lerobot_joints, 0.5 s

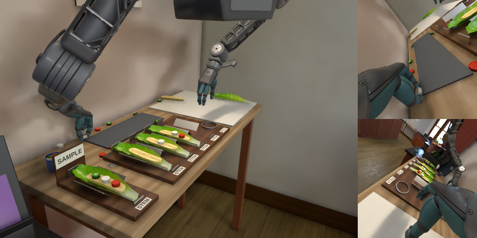R joints 17 84 -75 119 104 -29 -93, 220 -287 98, 6 1 -100, -12 99 1, 85, tips 15 -3 124, 24 97 126, 6 97 126, -10 40 66. L joints 13 38 -42 82 72 -45 -63, 453 203 16, 7 3 -100, -32 95 0, 8, tips 15 -31 124, 16 -65 125, 6 -44 73, -10 -40 65. Torso joints 582. Base. Camera -430 745 479, 57 -73 -37, -78 -62 2
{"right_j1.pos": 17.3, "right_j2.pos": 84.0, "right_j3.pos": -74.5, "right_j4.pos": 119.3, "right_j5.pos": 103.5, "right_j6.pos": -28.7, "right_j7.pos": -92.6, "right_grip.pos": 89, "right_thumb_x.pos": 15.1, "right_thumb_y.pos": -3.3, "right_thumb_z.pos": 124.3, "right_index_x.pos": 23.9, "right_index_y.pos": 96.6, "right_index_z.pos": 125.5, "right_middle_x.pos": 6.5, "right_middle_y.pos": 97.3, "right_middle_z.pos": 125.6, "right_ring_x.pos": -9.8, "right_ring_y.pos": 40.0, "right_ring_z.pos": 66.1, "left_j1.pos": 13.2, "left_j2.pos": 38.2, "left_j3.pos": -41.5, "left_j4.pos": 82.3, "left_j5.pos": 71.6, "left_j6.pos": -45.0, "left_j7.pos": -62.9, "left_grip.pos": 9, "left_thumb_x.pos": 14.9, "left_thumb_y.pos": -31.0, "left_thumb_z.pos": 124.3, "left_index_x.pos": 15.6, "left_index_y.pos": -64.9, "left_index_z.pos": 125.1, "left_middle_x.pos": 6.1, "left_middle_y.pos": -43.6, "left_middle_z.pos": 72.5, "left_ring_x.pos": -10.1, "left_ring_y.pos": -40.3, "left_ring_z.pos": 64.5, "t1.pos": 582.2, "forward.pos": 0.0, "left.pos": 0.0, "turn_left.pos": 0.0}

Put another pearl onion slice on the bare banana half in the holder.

{"right_j1.pos": 16.1, "right_j2.pos": 89.1, "right_j3.pos": -70.6, "right_j4.pos": 103.4, "right_j5.pos": 130.1, "right_j6.pos": -41.8, "right_j7.pos": -121.7, "right_grip.pos": 89, "right_thumb_x.pos": 15.2, "right_thumb_y.pos": -2.6, "right_thumb_z.pos": 124.1, "right_index_x.pos": 24.0, "right_index_y.pos": 97.0, "right_index_z.pos": 125.5, "right_middle_x.pos": 6.2, "right_middle_y.pos": 97.5, "right_middle_z.pos": 124.8, "right_ring_x.pos": -9.8, "right_ring_y.pos": 39.9, "right_ring_z.pos": 65.6, "left_j1.pos": 12.8, "left_j2.pos": 41.6, "left_j3.pos": -40.6, "left_j4.pos": 89.3, "left_j5.pos": 70.0, "left_j6.pos": -47.3, "left_j7.pos": -57.3, "left_grip.pos": 0, "left_thumb_x.pos": 15.7, "left_thumb_y.pos": -36.6, "left_thumb_z.pos": 123.4, "left_index_x.pos": 16.3, "left_index_y.pos": -59.8, "left_index_z.pos": 124.1, "left_middle_x.pos": 6.2, "left_middle_y.pos": -43.7, "left_middle_z.pos": 67.5, "left_ring_x.pos": -10.0, "left_ring_y.pos": -40.3, "left_ring_z.pos": 60.2, "t1.pos": 582.3, "forward.pos": 0.0, "left.pos": 0.1, "turn_left.pos": 0.0}
